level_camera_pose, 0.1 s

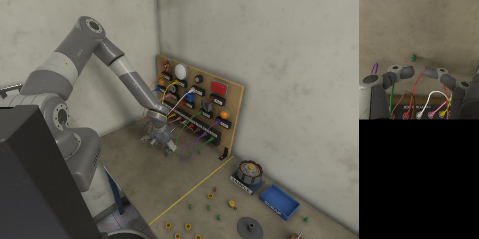R -88 728 771, 2 97 25, -83 -12 54, 18, tips 0 -22 158, 30 125 157, 0 19 160, -30 124 157. Base. Camera 798, 0 58 82, 100 0 0
R478682443502597525417488554018t500500500i500500500m500500500r500500500 B500500500

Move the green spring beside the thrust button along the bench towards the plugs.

R472672442502597524417488555017r500501499
